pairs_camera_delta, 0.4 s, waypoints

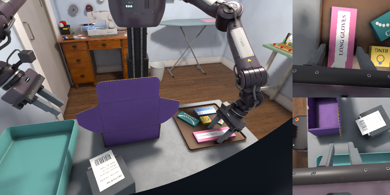R -272 29 470, 55 59 60, 21 59 -78, 30. L 305 157 675, -44 77 47, -20 -59 78, 67. Base. Camera 1371, 1 -80 -60

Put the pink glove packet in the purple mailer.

R: position x=+0 y=+0 z=+0 rotation rx=+0.0 ry=+0.0 rz=+0.0 | L: position x=+0 y=+0 z=+0 rotation rx=-0.1 ry=+0.0 rz=-0.1 grip=-25 | base forward=+0 left=+0 turn_left=+0.0
